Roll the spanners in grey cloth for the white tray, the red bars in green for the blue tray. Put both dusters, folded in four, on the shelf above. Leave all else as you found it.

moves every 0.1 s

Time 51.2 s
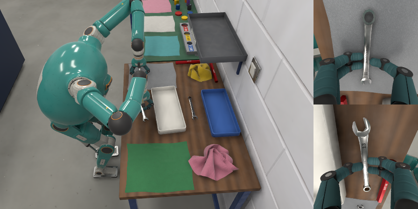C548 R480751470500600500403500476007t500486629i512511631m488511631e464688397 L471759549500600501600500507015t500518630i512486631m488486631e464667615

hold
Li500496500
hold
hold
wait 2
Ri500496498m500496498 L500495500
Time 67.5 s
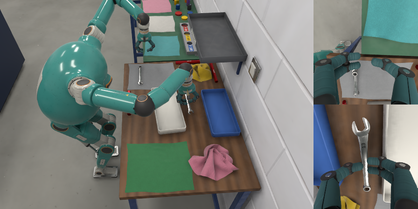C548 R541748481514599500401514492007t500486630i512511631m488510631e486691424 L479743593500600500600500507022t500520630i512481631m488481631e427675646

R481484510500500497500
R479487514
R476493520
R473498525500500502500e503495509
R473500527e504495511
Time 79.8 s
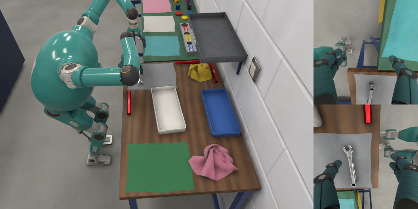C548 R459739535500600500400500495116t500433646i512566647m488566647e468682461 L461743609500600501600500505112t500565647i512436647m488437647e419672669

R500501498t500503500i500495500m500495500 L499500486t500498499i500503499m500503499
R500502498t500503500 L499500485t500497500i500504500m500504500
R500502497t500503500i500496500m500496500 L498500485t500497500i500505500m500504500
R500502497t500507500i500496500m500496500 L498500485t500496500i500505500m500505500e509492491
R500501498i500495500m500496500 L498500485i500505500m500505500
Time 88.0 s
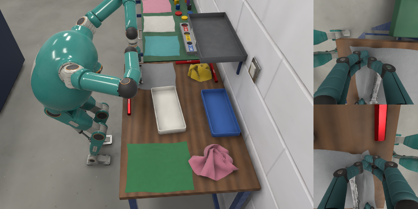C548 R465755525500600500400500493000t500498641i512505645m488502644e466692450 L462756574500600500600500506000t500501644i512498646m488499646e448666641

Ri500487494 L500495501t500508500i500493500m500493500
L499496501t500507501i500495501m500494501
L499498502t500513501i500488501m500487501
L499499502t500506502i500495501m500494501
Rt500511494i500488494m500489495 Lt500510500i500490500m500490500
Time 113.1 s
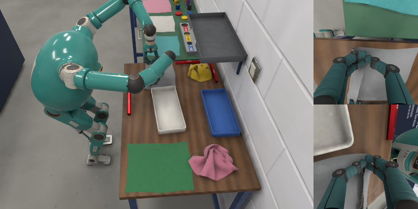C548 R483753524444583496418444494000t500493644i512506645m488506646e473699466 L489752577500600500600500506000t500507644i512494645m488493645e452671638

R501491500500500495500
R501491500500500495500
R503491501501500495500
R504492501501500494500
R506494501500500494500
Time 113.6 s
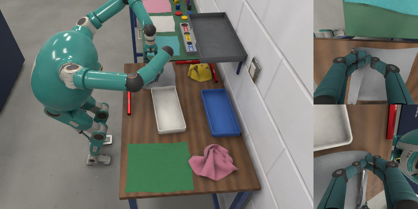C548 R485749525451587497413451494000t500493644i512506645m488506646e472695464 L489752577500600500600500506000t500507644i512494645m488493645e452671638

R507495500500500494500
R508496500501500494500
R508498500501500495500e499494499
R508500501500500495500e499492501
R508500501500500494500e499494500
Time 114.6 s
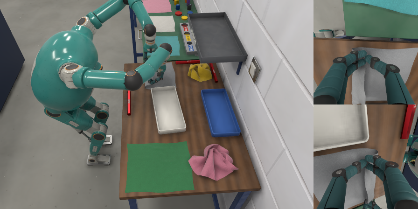C548 R493749525469595498405469494000t500493644i512506645m488506646e471692463 L489752577500600500600500506000t500507644i512494645m488493645e452671638

R505506501500500497500
R505506500500500497500
R504505500501500497500
R502503500
R501501500
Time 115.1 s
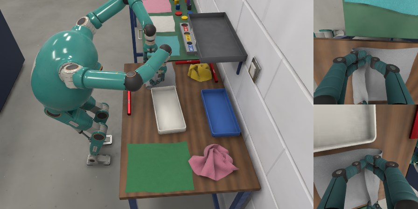C548 R495751525474597499404474493000t500493644i512506645m488506646e471693463 L489752577500600500600500506000t500507644i512494645m488493645e452671638

hold
hold
hold
R500502500500500499500 L502501500500500503500
R500504500500500498500 L503502500499500505500
R501505500500500498500 L504503500499500506500
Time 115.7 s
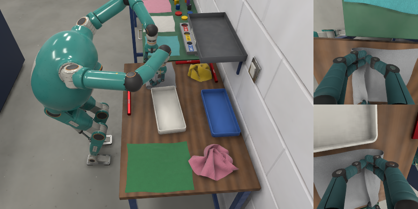C548 R496753525476597499403476493000t500493644i512506645m488506646e471693462 L489753577495600499600505507000t500507644i512494645m488493645e453672637

R501504500500500498500 L505503500500500506500
R500504500500500498500 L505503500500500506500
R500504500500500498500 L504503500499500506500
hold
L501501500500500501500
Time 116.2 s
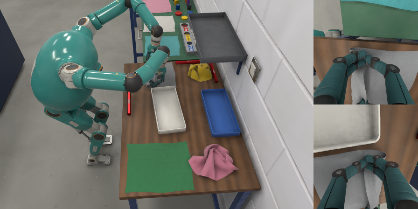C548 R496754526479598499402479493000t500493644i512506645m488506646e471693462 L491754577486599498599514506000t500507644i512494645m488493645e455675635

hold
hold
Rt500501499i500499500m500498499 Lt500499500i500501500m500501500
Rt500497500i500504500m500503500 Lt500503501i500496501m500497501
Rt500492501i500508501m500508501 Lt500508501i500492501m500492501
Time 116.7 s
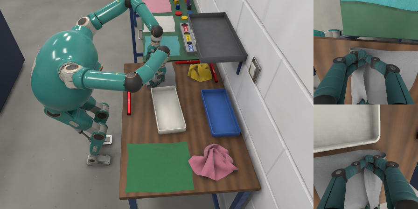C548 R496754526479598499402479493000t500492644i512507645m488507646e471693462 L491754577486599499599514506000t500508644i512492646m488492646e455675635

Rt500490502i500510502m500510501 Lt500510501i500491501m500491501
Ri500507501m500509501
Rm500507501
hold
R500501500t500499500
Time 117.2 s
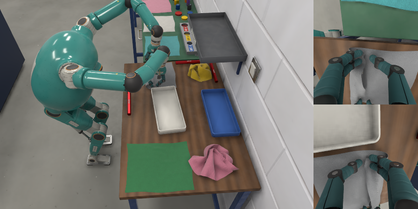C548 R496754525479598499402479493015t500483646i512515646m488516647e471693462 L491754577486599499599514506016t500517645i512485647m488484647e455675635

hold
hold
hold
R502497500500500498500t500497500i500502500m500503500 L503497501t500501500i500498500m500499500
R505494500500500496500t500495500i500503500m500505500 L506494502501500499500t500503500i500497500m500497500
R507492500500500495500t500496500m500503500 L507492501501500497500i500497500
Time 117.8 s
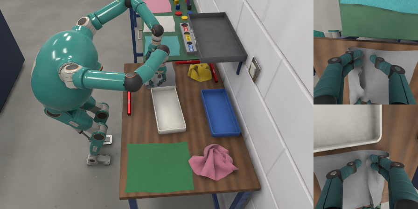C548 R497753525483598499402482493021t500480645i512518646m488520647e471693461 L493753578487599500599513506019t500519645i512483647m488483647e455675635

R507492501501500495500t500497500i500504500m500502500 L508492501500500497500t500503500i500496500m500496500
R510491502501500495500 L511492501500500497500t500502500
R513492502500500494500t500497500i500504500m500502500 L514493501500500496500t500504500i500496500m500496500
R515493502500500493500 L517493500500500494500e500494495
R517493503501500492500t500497500i500504500m500503500 L519493500500500494500t500504500i500496500m500496500
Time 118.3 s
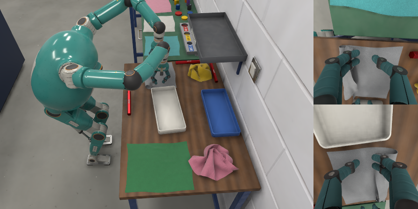C548 R503749526492600499401492493028t500477645i512522646m488522647e470690462 L499749578494600499600506507028t500523645i512478647m488478647e455673634

R518495503501500493500 L519495500501500495500
R518498503500500495500t500497500i500503500m500503500 L518499501501500496500t500503500i500497500m500497500
R516501502t500498500 L517501501
R515503502500500499500t500498500i500502500m500502500e502499508 L516503500t500502500i500498500m500498500
R515504502 L516505500
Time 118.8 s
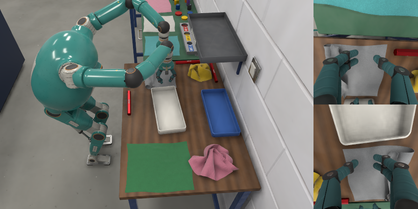C548 R513748528500600500400500493035t500473645i512526646m488526647e471690465 L510749578500600500600500506036t500527645i512474647m488474647e457674630

R515504502t500498500m500502500 L516505500t500501500
R514505502i500501500 L514504500i500499500m500499500
R512505501 L512504500
L507503500
hold
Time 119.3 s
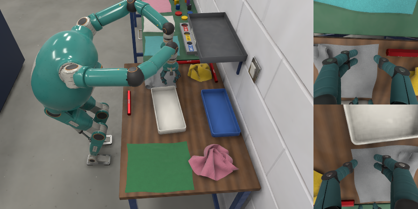C548 R519750528500600500400499493038t500472645i512527646m488527647e473692470 L516750578500600500600500506037t500528645i512473647m488473647e460678626

R500499500
hold
R500501500
R500504500 L500503499
R501507500 L500507499
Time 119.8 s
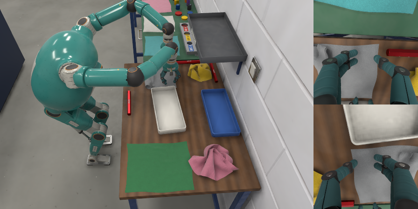C548 R519751528500600500400500493038t500472645i512527646m488527647e473692469 L515751578500600500600500506037t500528645i512473647m488473647e460678626

R501508500 L500509498
R501508499 L500508499
R500507499 L499507499
R500505500 L499506500
R500504500 L500505500
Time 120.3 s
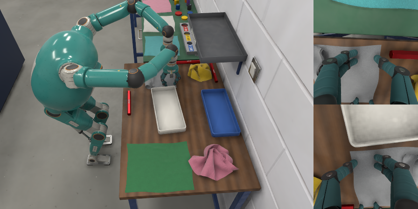C548 R519755528500600500400500493038t500472645i512527646m488527647e473694469 L515755578500600500600500507037t500528645i512473647m488473647e461680626

R500504500 L501504500
hold
L500503500
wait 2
R499502500 L500502500
R498502500t500504499i500497499m500497499 L499502500t500496499i500503499m500503499
R498502500t500509498i500494499m500494499 L498502500t500492498i500507498m500507498
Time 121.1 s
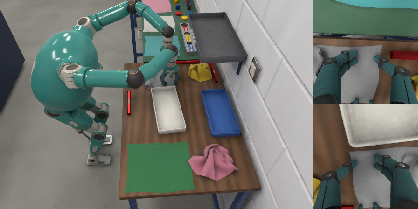C548 R519755528500600500400500493037t500472645i512526646m488526646e473694469 L515756578500600500600500507036t500527645i512474646m488474646e461680626

R498502500t500511497i500492498m500492498 L498502500t500489497i500508498m500508498
R498501500t500510498i500493499m500493499 L498501500t500491498i500507499m500507499
R498501499t500507498i500494499m500493499 L498501500t500493498i500506499m500506499
R498500499t500505499i500495499m500494499 L498500500i500505500m500505500
R498500500t500504499i500495499m500495499 L498500500t500496500i500505500m500505500
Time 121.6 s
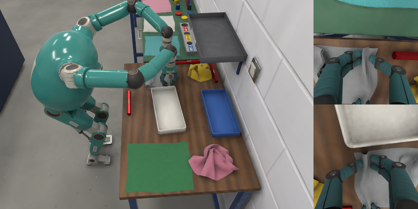C548 R518756528500600500400500493014t500485642i512517644m488517645e473694468 L514756578500600500600500506015t500515642i512483644m488483644e460680627

R498500500t500504500i500496500m500496500 L498500499t500497500
R498500500i500496500m500496500 L498500500t500496500i500504499m500504499
R498500500t500503500i500497500 L498500500t500496499i500504499m500504499
R497500500t500503500i500496500m500496500 L498500500
R497500500t500503500 L497500499t500497500i500503500m500503500
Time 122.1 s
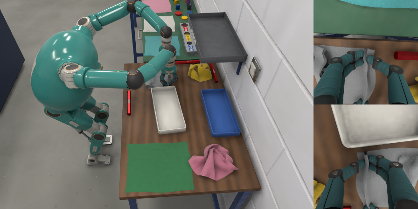C548 R517756528500600500400500493005t500489642i512512644m488512644e472694467 L513756577500600500600500507005t500510642i512488644m488488644e460679627

R498500500t500503500i500497500m500496500
R498500500t500503499i500497499m500496499 L498500500t500497500i500502500m500503500
R498500500t500504499i500496499m500496499 L498500500t500497499i500503500m500504499
Lt500496499m500505499
Li500503500
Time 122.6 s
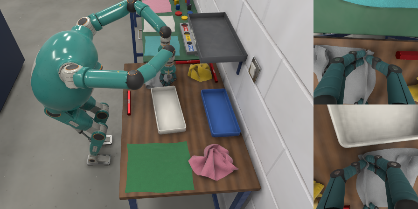C548 R515756528500600500400500493000t500493642i512507644m488508644e472694467 L512756577500600500600500506002t500509642i512492644m488489645e460679628

Rt500503499i500498500m500496499 Lt500496499
Ri500498500 Lt500495499m500506499
Lt500496499
Rt500502500i500499500m500497499 Lt500497499m500505499
Rt500501500 Lt500497499
Ri500500501m500498500 Li500500501m500504499
Rt500501500 Lt500498500
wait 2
Lt500498500i500501500
Lm500502500
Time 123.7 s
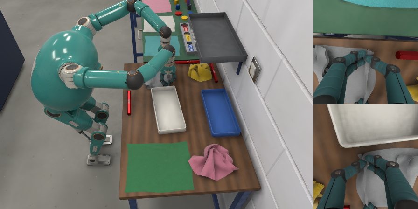C548 R515755528500600500400500493000t500492643i512507645m488508645e472694467 L512756577500600500600500507000t500507644i512493645m488493645e460679628

hold
Li500501500
Lm500502500
Rt500501500 Li500502500
hold
Lt500498499
hold
R500501500
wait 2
R498496499 L498497500
R496491499 L497492500
R495487499 L496487500
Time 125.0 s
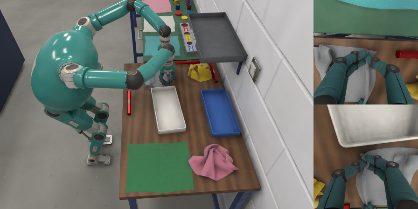C548 R514753528500600500400500493000t500492644i512507645m488508645e472693466 L511754577500600500600500506000t500507644i512494646m488494646e459678628

R494487499t500502500i500499500e497490496 L495486500
R494487499 L495487500
R493488500 L494488500
R492489499m500498500 L493489500
R492488499t500502499i500498500 L493488500
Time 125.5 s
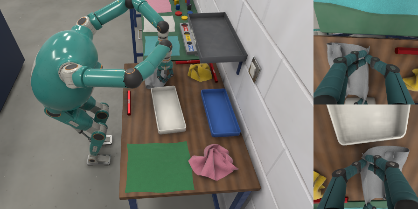C548 R510746527500600500400500493000t500493644i512507645m488507645e471689464 L507747577500600500600500506000t500507644i512494646m488494646e457674630

R491489499 L491488500
R490490499 L490489500
R490490499m500498499 L490490499e494491503
R490490499 L490490499e494490502
R489491499 L489491499
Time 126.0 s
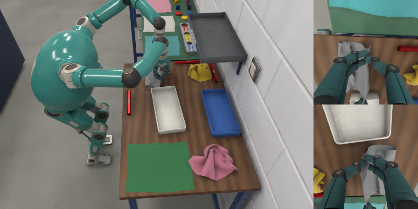C548 R505741527500600500400500493000t500493644i512506646m488506645e469686461 L502741577500600500600500507000t500507644i512494646m488494646e454669632

R488492499 L488492500
R487494499m500498500 L487494500
R487494499e496492495 L487494499
R487495499 L487495499
R487496499t500503499i500498499 L486496499
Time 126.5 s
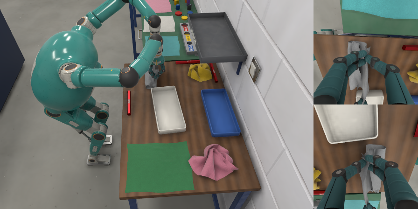C548 R499738526500600500400500493000t500493644i512506646m488506646e467683459 L496738577500600500600500507000t500507644i512494646m488494646e451666635

R486497498 L486496499
R486497498 L486497499
R486499499 L486499499
R486500499 L486501499
R485502499 L486502499
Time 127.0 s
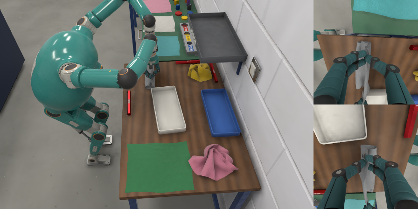C548 R491737526500600500400500493000t500493644i512506646m488506646e466682456 L488737576500600500600500507000t500507644i512494646m488494646e448665638

R486503499 L486502499
R486504499 L486503499
R487504499 L487505499
R487506499 L488507500
R488508499 L488508500e497497502
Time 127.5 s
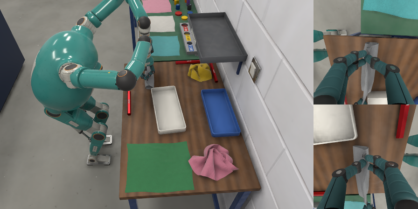C548 R483739525500600500400500493000t500493644i512506646m488506646e465682453 L480740576500600500600500506000t500507644i512494646m488494646e447664640

R489509499 L489509499
R490510498500500501500 L490509499
R491511499 L491511500
R492512499e499500498 L492512500
R493513499e499500498 L493513500
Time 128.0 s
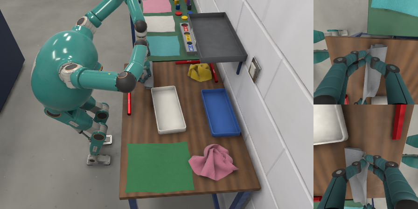C548 R478745525500600500400500493000t500493644i512506646m488506646e465684452 L475745575500600500600500506000t500507644i512494646m488494646e446664640

R494512499e500503498 L494513499
R495513500e502508499 L495513500
R497513500e502507501 L497513500
R498514500 L498514500
R498511500 L498512500
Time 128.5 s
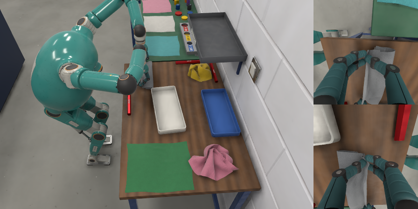C548 R476752525500600500400500493000t500493644i512506646m488506646e465687451 L473753575500600500600500506000t500507644i512494646m488494646e448667640

R499506500 L499506500
hold
L500500500
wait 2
R501502499 L501501500
R501503499 L501503501
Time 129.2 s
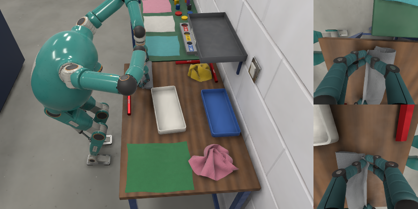C548 R476754525500600500400500493000t500493644i512506646m488506646e466688451 L473754575500600500600500506000t500507644i512494646m488494646e449668640

R501504499 L501504501
R501503500 L501503501
R501502500 L501502501
hold
L500500500
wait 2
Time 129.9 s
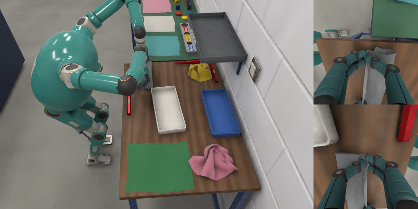C548 R477755525500600500400500493000t500493644i512506646m488506646e466689451 L473755575500600500600500506000t500507644i512494646m488494646e449668640

R498500500t500501500i500499500m500500499 L498500500500500501500t500500501i500499500m500499500
R496500499500500501500t500496501i500503501m500504501 L496500500t500504501i500496500m500496500
R496500499500500502500t500492501i500508501m500508501 L496500500500500502500t500508502i500492501m500492501
R497500500500500502500t500493501i500506501m500506501 L497500500500500502500t500507501i500494501m500494501
R497500500500500502500t500490500i500508500m500508500 L498500499500500502500t500508501i500492501m500492501
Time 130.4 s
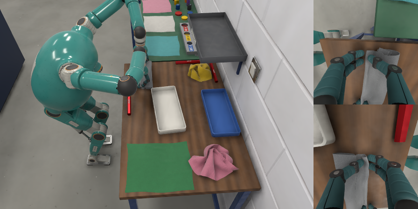C548 R475755524497600500400497493008t500487645i512512647m488512646e466689451 L472755575497600500600503507009t500514645i512488647m488488646e449669640

R497500500500500502500t500493501i500504500m500504500 L497500499499500502500t500504500i500496500m500496500
R497500500500500502500t500490500i500506500m500507500 L497500500499500502500t500506500i500494500m500494500
R498500500500500502500t500492500i500505500 L497500500500500502500t500504500
R498500500499500502500t500490500i500506500m500506500 L498500500500500502500t500507500i500494500m500494500
R497500499499500503500t500491500i500505500m500505500 L498500499500500502500t500506500i500496500m500496500
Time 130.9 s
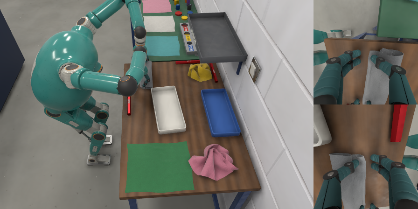C548 R473755524494600499400493493029t500474645i512520647m488520646e466689451 L470755575494600500600507507024t500521645i512480647m488480646e449669640

Rt500492500i500505500m500505500 L497500500500500502500t500509500i500495500m500495500
R498501500500500502500t500493500i500505500m500505500 L497500500500500502500t500507500i500496500m500496500
R498501500500500502500 L498500500500500502500t500507500i500496500m500496500
R498501500500500502500t500497501 L499501500500500502500t500505500
R499501500t500499501
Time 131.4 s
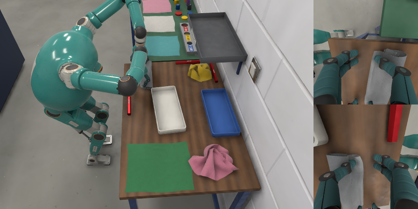C548 R472754524490600499401490493041t500468645i512526647m488526646e466689451 L469755575490600499599510507038t500529645i512475647m488475647e450670640

R500501500500500501500t500500501 L500501500500500501500
Rt500501501 Lt500501501
Rt500502501
R499502500t500503501 L500501500t500500501
R496502500t500503501 L497501500t500500501
R493502499t500503500 L494501500t500499501
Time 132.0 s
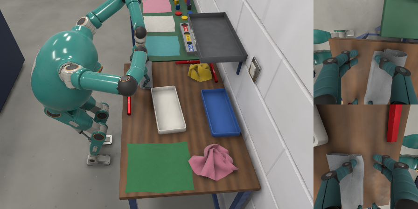C548 R472754524490600499401490493038t500470646i512526647m488526646e466689451 L468755575490599499599510507039t500530646i512474647m488474647e450670640

R492502499t500503500 L493501500
R492502499 L492502500t500498500
R492502499t500502500 L492502500t500498500
R492502499t500502500 L492502500
R492502499 L492502499t500498500
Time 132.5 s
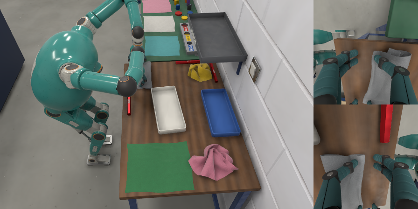C548 R468754524490600499401490493035t500473646i512526647m488526646e465689450 L465755575490600499599510506037t500528646i512474647m488474647e449669641

R492502499 L492502499
R492502500 L491502500t500498499e498495500
R492502500 L492501500e498496500
L495501500
Rt500500499
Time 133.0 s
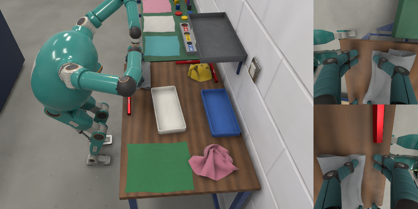C548 R464754524490600499401490493035t500474646i512526647m488526646e465689450 L461755574490599499599510507035t500526645i512474647m488474647e448668641

hold
Rt500499500
R499501500t500499500 Lt500501501
R499500500 L500500500
R500497500 L500497501
R501492501 L500493501
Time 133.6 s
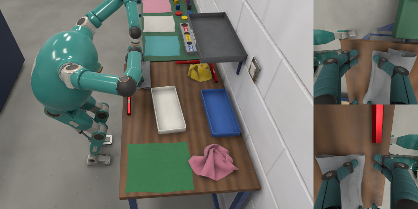C548 R464754524490599499401490493036t500473645i512526647m488526646e465689450 L461754575490599500599510507035t500527646i512474647m488474647e448668641

R501488502 L500490502
R501488502e499492502 L500490503
R503489504e500492505 L502490504
R506490507t500499500i500502500m500501500e502494508 L504491506500500499500
R510493513500500499500e505496513 L509494511
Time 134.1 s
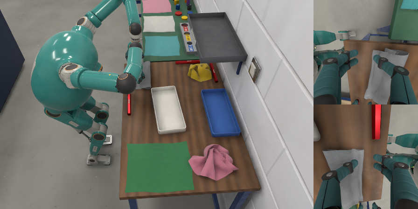C548 R465748525490599499401490493036t500473645i512526647m488526646e465685452 L461749576490599499599510507036t500527646i512474647m488474647e445666644

R514495518500500497500t500497500i500503500m500503500 L514495516500500498500
R516498522500500497500 L517497520500500497500
R518499524500500497500t500497500i500503500m500503500 L519497521500500497500
R519498526501500496500i500502500 L519497522501500497500
R519498525501500496500t500498500i500502500m500502500 L519497522501500497500
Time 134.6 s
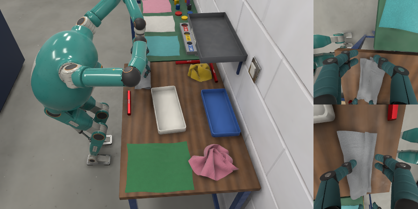C548 R473746536494600499400494493042t500470645i512529647m488529647e470685463 L470747586494600499600506507036t500527646i512474647m488474647e441667651

R518498524500500496500m500502500 L518497520500500497500
R516499522500500497500t500498500i500502500m500502500 L517497519500500497500
R513499518500500498500e503498518 L514497515501500497500
R510499513501500498500e501496512 L510498511
R505499507e500497505 L505499505500500499500
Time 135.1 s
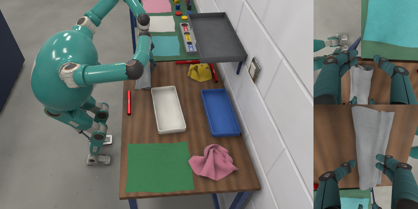C548 R483745548499600500400499493047t500467645i512532647m488532647e472684474 L479745596499600500600501507036t500527646i512474647m488474647e438669655

Re500499502 L502500502
R500500500
hold
R500501500i500499500
R502504500t500503500i500497500m500497500
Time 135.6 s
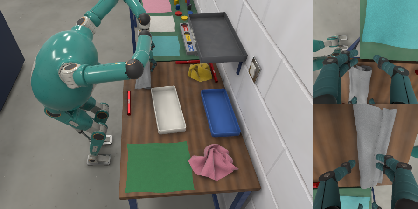C548 R483745549500600500400500493047t500467645i512532647m488532647e472684475 L480745597500600500600500507036t500527646i512474647m488474647e437669655

R504508500i500496500
R505509500t500502500i500498500m500498500
R504509500t500505499i500495499m500495499
R503509500t500501500i500498500m500499500
R502508501t500505499i500496499m500496499
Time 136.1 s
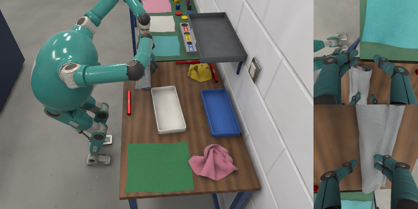C548 R485749549500600500400500493039t500471645i512527646m488528646e473687475 L479745597500600500600500507036t500527646i512474647m488474647e437669655

R501506501t500500501i500499500m500499500
R501505500t500505499i500496499m500496499
R500505500t500499501i500501501m500501501
R500505500
R500506500i500503501
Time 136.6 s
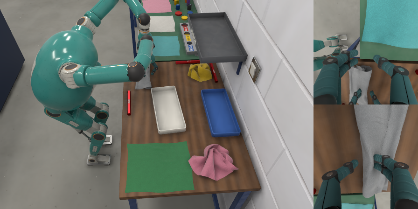C548 R485753549500600500400500493035t500474645i512525646m488526646e473689475 L479745596500600500600500507036t500527646i512474647m488474647e437669655

R500506500
hold
hold
hold
R499500500500500501500t500502499i500498499m500498499
